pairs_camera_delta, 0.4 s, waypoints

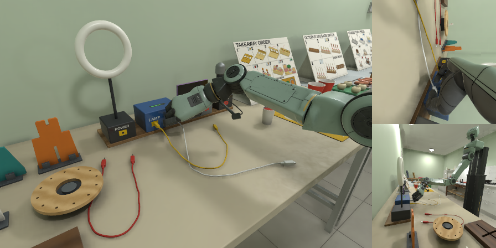R -37 -9 768, -42 32 85, -82 26 -51, 13, tips 22 33 129, 23 79 130, 8 53 87, -13 48 78. Camera 378, -1 -89 -45

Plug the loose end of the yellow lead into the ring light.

position x=+66 y=-31 z=-4 rotation rx=-0.4 ry=+7.0 rz=+4.0 grip=-1 thumb thumb_x=+0 thumb_y=+2 thumb_z=+0 index index_x=+0 index_y=+0 index_z=+0 middle middle_x=+0 middle_y=+0 middle_z=+2 ring ring_x=+0 ring_y=+0 ring_z=+0
